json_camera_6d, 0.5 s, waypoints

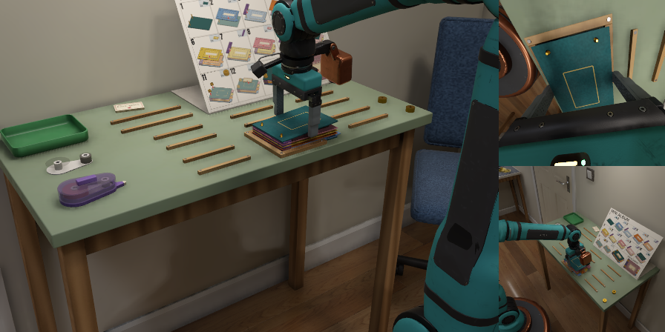R 99 -100 1272, 2 84 54, -56 -44 70, 109. Camera 1340, 0 -89 -46
{"arm": {"position": [0.099, -0.100, 1.272], "rotation": [-0.827, 0.321, -0.461, -0.561, -0.441, 0.700], "gripper": 0.109}}

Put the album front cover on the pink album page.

{"arm": {"position": [0.100, -0.099, 1.273], "rotation": [-0.827, 0.319, -0.463, -0.562, -0.440, 0.701], "gripper": 0.110}}
